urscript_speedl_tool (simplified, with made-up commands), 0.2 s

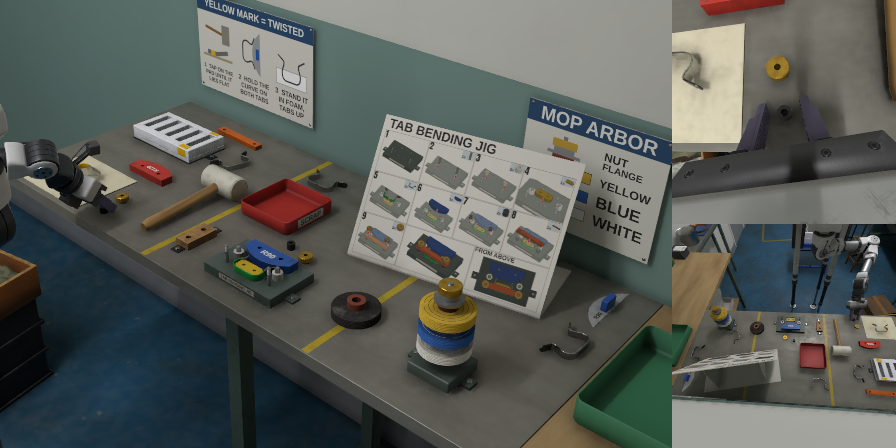R -501 995 1725, 35 77 54, 84 -1 -54, 38. Base. Camera 1816, 1 52 86, 100 -2 0

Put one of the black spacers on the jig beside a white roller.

speedl(in_tool([-0.004, 0.000, 0.007, 0.00, 0.00, 0.00]), a=5)
rq_move(167)
set_base([0.000, 0.000, 0.00])
